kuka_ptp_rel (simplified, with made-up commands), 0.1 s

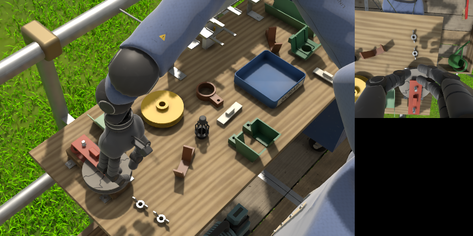R joints 127 3 -100 115 -66 30 112, 510 198 141, -1 1 -100, -7 100 1, 13, tips 0 -18 175, 15 18 178, -15 18 178. Torso joints 443. Camera 2 492 1066, 46 -41 -79, -67 -75 0

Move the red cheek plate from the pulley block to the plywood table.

PTP_REL {A1 -0.23, A2 -0.38, A3 -1.38, A4 -2.85, A5 -0.16, A6 0.42, A7 -2.84}
GRIP(10.4)
SET_thumb({thumb_x 0.0, thumb_y -5.7, thumb_z 2.9})
SET_index({index_x 0.0, index_y 4.7, index_z 2.2})
SET_middle({middle_x 0.0, middle_y 4.5, middle_z 2.3})
